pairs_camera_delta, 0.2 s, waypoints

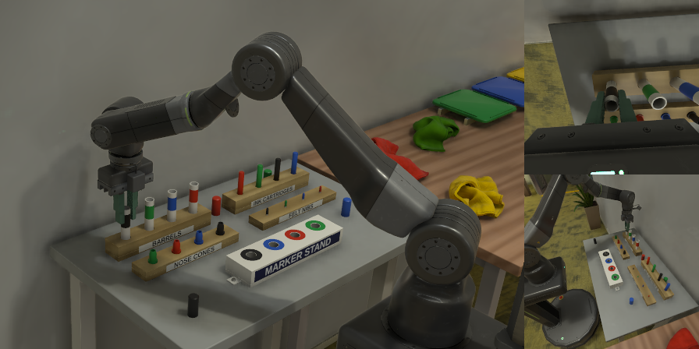R -289 86 1728, -8 89 45, 69 -27 67, 20. Base. Camera 960, 8 -89 -44

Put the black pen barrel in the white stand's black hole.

position x=+1 y=-10 z=-5 rotation rx=+0.1 ry=+0.1 rz=-0.1 grip=-4 | base forward=+0 left=+0 turn_left=+0.0
